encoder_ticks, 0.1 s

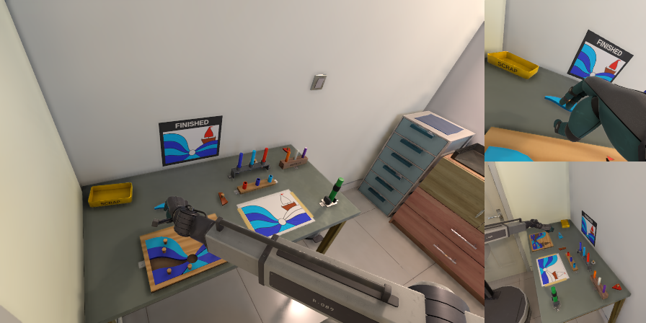R joints -49 77 150 -47 -37 80, 606 541 69, 25 29 -92, 96 1 27, 30, tips 15 25 122, 24 70 123, 6 70 122, -9 31 78, -18 32 70. Torso joints 640. Base. Camera -16 466 851, 75 -22 -62, -18 -97 14
1487,2927,150,1516,1630,2961,30,15,25,122,24,70,123,6,70,122,-9,31,78,-18,32,70,640,0,0,2048

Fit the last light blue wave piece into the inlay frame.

1480,2932,174,1463,1542,3079,30,15,24,122,24,70,124,6,69,122,-9,31,78,-18,32,70,640,0,0,2048
